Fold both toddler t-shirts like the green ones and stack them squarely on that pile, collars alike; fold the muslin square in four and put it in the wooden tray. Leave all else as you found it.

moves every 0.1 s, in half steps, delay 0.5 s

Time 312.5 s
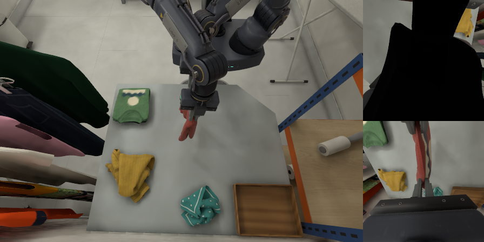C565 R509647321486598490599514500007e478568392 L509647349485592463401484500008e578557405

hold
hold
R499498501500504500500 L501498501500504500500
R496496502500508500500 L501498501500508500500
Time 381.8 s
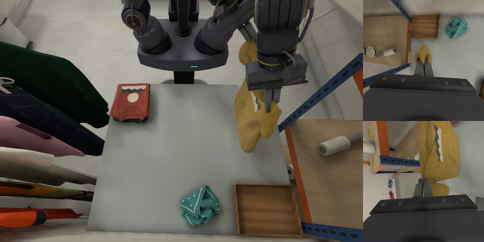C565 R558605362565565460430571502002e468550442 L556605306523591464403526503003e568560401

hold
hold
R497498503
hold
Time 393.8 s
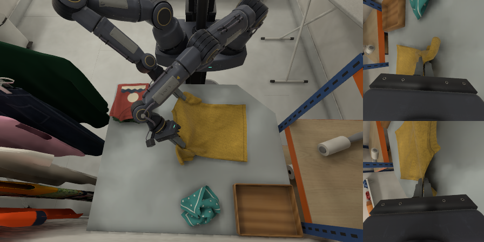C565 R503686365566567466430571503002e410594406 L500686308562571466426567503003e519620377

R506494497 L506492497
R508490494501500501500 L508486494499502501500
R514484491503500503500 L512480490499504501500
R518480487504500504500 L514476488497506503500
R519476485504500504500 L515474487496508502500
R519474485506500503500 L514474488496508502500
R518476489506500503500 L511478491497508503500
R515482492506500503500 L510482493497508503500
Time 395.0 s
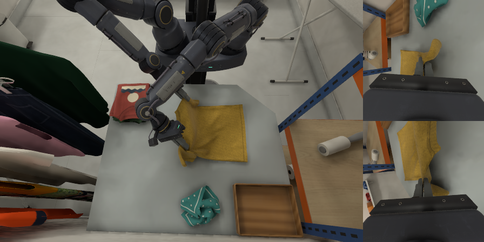C565 R507680360564570469428569507002e419585403 L503680304559571461425566506003e523611377

R502500513501498501500 L495514517
R503500517501498501500 L494520524499502501500
R504498520503498500500 L491528530499502501500e496502502
R504498523504498501500 L488528533499502501500
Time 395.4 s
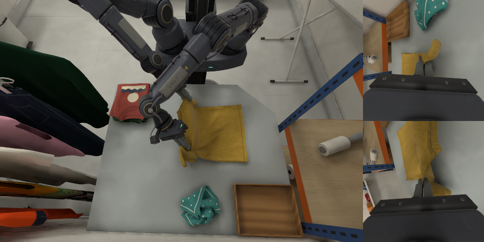C565 R509678359562573472426567508002e426578402 L504678304555571455424565509003e526604377

R502498524 L489534536499502501500
R504500523501498501500 L487532534499502501500
R504498523501498501500 L487532534
R502498521503498503500 L487530532500502503500
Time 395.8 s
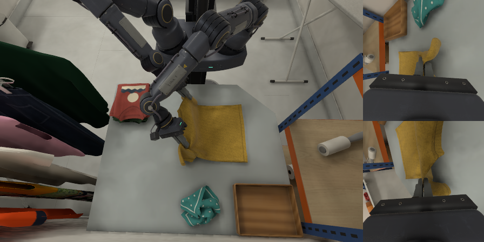C565 R509678361562574474425566508002e426577403 L503682307554571454423564509003e525603378

R501498517503498503500 L487526526497502503500
R502500513 L487520520
R499502507 L488516513499500501500
R496504502497502503500 L489508506
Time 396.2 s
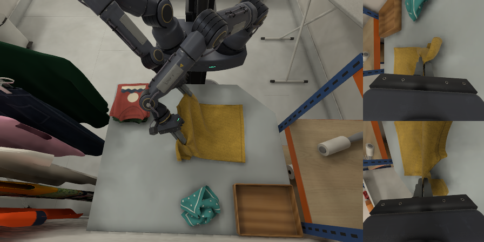C565 R509678366562575476425565509002e427576404 L500688314552571453423563509003e523604380

R490510493496504504500 L490504499500502503500
R485518486496504504500 L490504493
R479528478495504506500 L488504489
R478534474493506505500 L488504486499500501500
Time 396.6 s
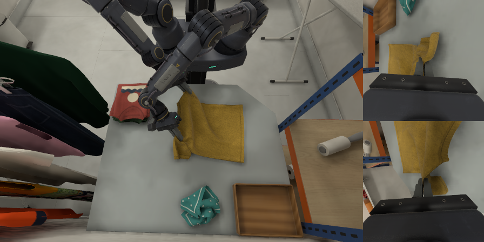C565 R509678369562576478424564509002e428574405 L497694319551571452422562509003e520605381

R476538473493506505500 L490502485
R472538471493506505500 L491500483497502503500
R474538473493506505500 L491500483
R475536477493506505500 L492502485
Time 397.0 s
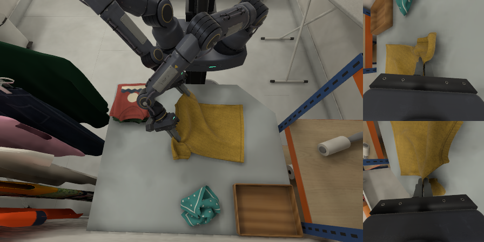C565 R506681366559577474423563509002e427576404 L494695318550572452421561510003e519607382

R480530484495506506500 L494502489500500503500
R484524491495504506500 L495502490
R490518496 L495502493
R492512503 L498504496
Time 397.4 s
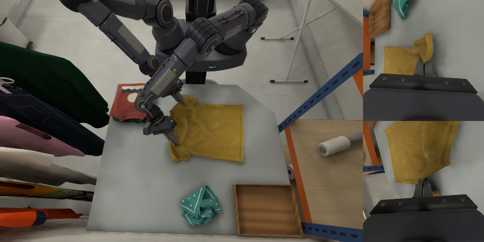C565 R500690360555577468421561509002e422585398 L491696314548572450420560509003e518612381

R495510512 L499500499
R498508517503500500500 L501500499
R499508521 L499502499
R501506525503498500500
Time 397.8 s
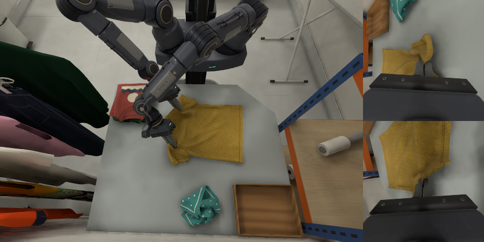C565 R497695357552577464419559509002e420589396 L490697312548573451420559509003e518615380

R503504530 L500502500
R503502530
R504502525 L503500500
R502500518e492508506
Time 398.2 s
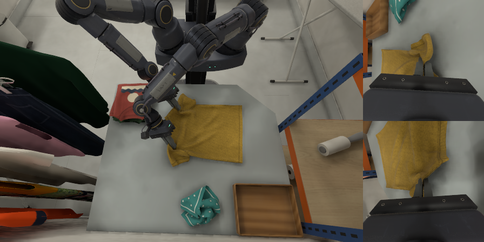C565 R495698359552578464420559510002e418592397 L489698311548573450420559509003e517617380

R503498511e493504505
hold
L501498501
R501500501
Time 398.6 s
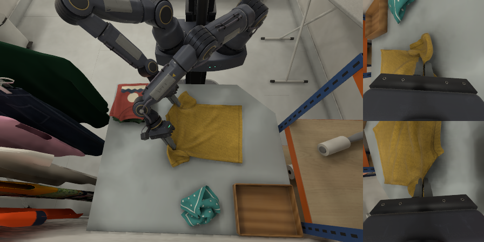C565 R495699365553578465420559509002e417593397 L489698310548573450420559509003e517618380

hold
R501498501500500500510 L501498501500500500510
R501498501500500500504 L503498503500500500504
R501498501500500500509 L503498503500500500509
hold
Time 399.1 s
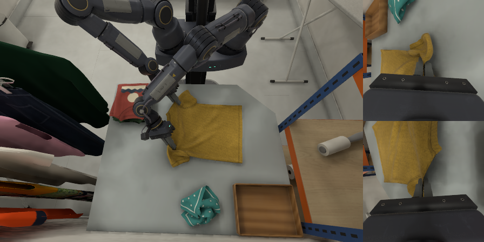C565 R496699366553578465420559509002e415594398 L489698310548573450420559509003e517618380

L501496501
hold
R501498501500500500507 L501496501499500501507
R500496503
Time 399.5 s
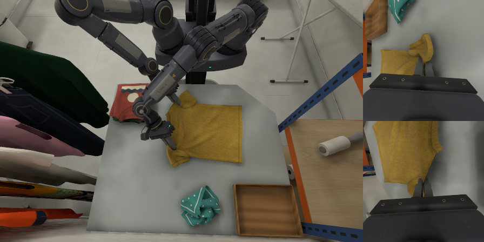C565 R496699366553578466420559509010e415594398 L489698310548573451420559509009e517618380

R499492504 L499494504
R492488506 L492490509
R485484508 L485484513
R478478512 L481480518
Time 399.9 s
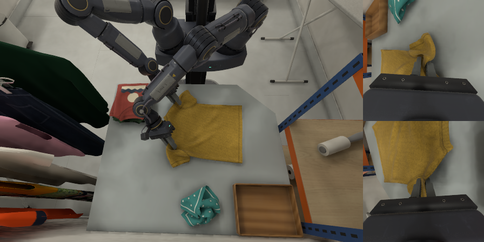C565 R496699366553578466420559509011e415594398 L489698310548573451420559509012e517618380

R477474516500498500503 L479478519500500500504
R481474515 L482474519
R489476512501500501505 L491470519500502500505
R500476511500498503500 L510464515503504500500
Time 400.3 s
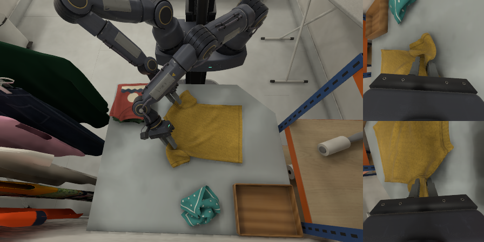C565 R494697367553578466420559510019e414591402 L488697311547573450419559509019e516617381

R508476512500494506500 L525458512506508500506
R512476514500488508500 L540452510510514501500
R516476512500484511500 L551452509513520501500e560414488
R519476512499480513500 L557462509516524501500e570420486
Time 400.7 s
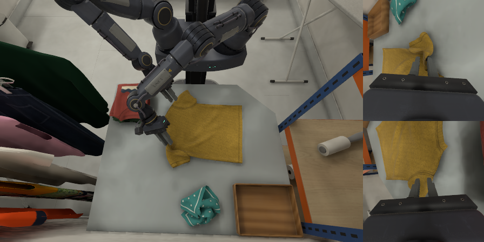C565 R490693369553578466420559509021e413587409 L484693314547573450420559509019e515616383

R520478513499478513504 L557474512516526501500e569432488
R517482513501478514500 L553486514517528502500
R519486512501478514500 L550494517518528501500
R517492511499478516500 L552498518518526501500
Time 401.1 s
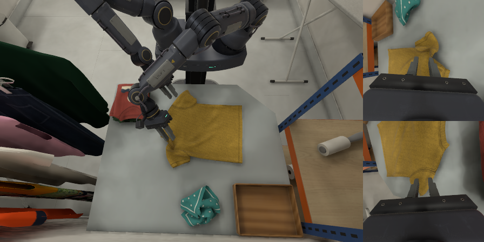C565 R490688371552580469417556506024e419579411 L488685317544575450420558517027e520603383

R516496512499478516500 L555500521517526499500
R515498511499478516500 L555500523516528501500
R515498511502478515500 L555500526517528502503
R515498511502478515500 L555500526517526502500
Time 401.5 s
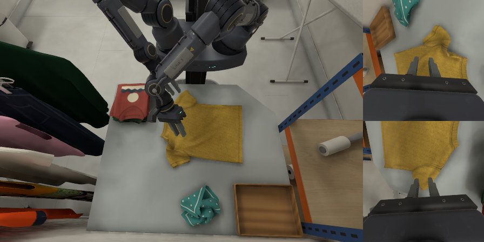C565 R494684374548584476412548493024e430569411 L499679319534580451425555538027e535588381

R516500509501478514500 L556504528518526501500
R515502511499478516500 L558504529518528501500
R515502511499478516500 L561506532518528501500
R515502511501478514500 L561506535516528501500
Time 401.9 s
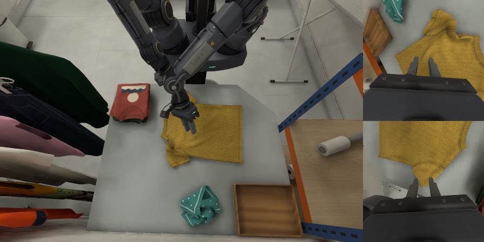C565 R497683376542589483410538478028e442563410 L509679323525586456435549558027e548580380

R514502508501478514500 L562508536516528501500
R513504509499478516500 L561510537518528501500
R513506509499476516500 L565512539518528501500
R513508509502478515500 L565514541518528501500
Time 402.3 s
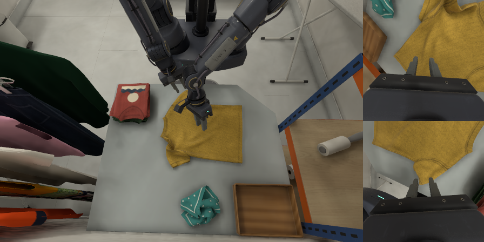C565 R500683377534593490411529464028e452559408 L521680328516592463448540576030e562574380

R513508507501478514500 L567514543517526499500
R513510509499478516500 L567518546518526501500
R512512508499478516500 L567520546517528502500
R512514508501478514500 L570524548517528502500
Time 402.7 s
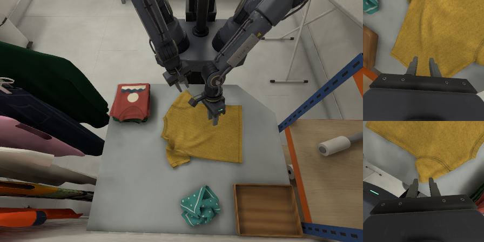C565 R503684379526597494415520450028e461558407 L533682335508595471465530589030e577571381

R512516508501478514503 L568524550516528501500e563514512
R512516508501480514500 L565526547516526501500
R512516505499482513500 L564526546516522501500
R507514504500486508500 L548520536511516500500
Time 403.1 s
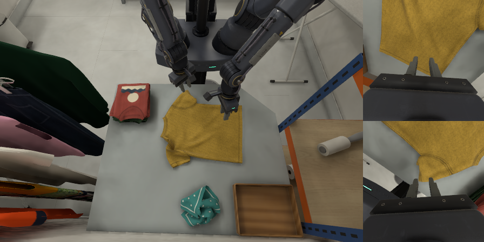C565 R506686381514599498424510435028e473558404 L549686344503599484485516598030e594571384

R504510504500490506500 L534516528508512500500
R500504503500494503500 L515508514
L506502505501502499500
R499500501
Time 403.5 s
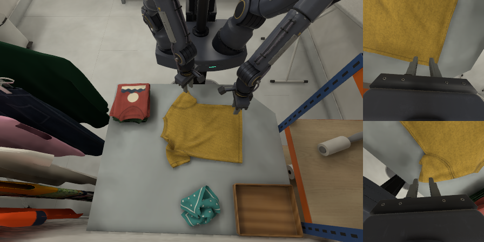C565 R508689382505600500433504426028e481559402 L562691353500600494503506600030e603573386

hold
hold
hold
hold
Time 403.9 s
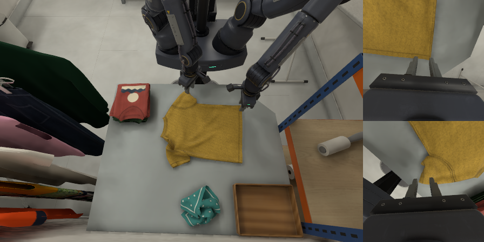C565 R509692382500600501439501421031e486560401 L570694358499600500512500599030e609574388

hold
R497498503 L496498502
hold
L497500503
R499500501
hold
R499500501
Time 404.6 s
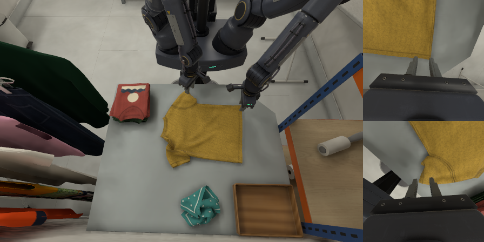C565 R509692382500600501439501421031e486560401 L570694358500600500512500599030e609574388

R496506499500502500500 L497504506497500500500
R494514497499504499500 L496510510494500500500
R490522496499506499500 L496516513493500502500
R489526498499506501500 L496518513490498502500
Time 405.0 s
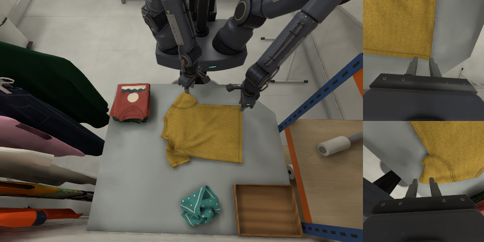C565 R509692382500600501439501421031e486560401 L569694358500600500512500599030e608574387

R490528496499506501500 L496520510490498502500
R494526497499506499500 L497518509492498500500
R497522500 L497516506
R499520501 L499514504497500500500
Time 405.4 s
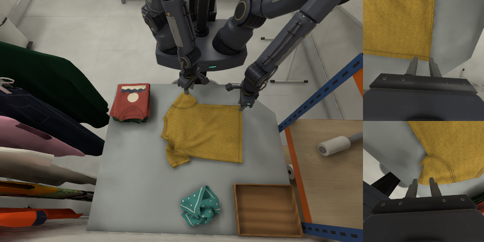C565 R508694382500600500438500422031e487561400 L569696359500600498512502599030e608574387

R499516501 L499510501
R499512501499500501497 L500506503
hold
R500500503500500500500
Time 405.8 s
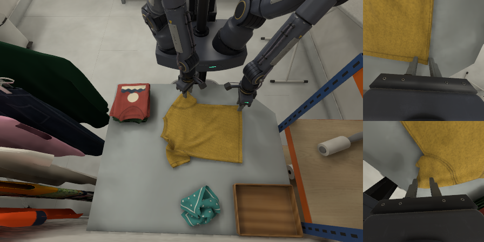C565 R507699381500600500434500425031e491565396 L569700361499600492510508599030e604574385

R499498501500500500496 L499500501
R499500501
R499500501500500500503
hold
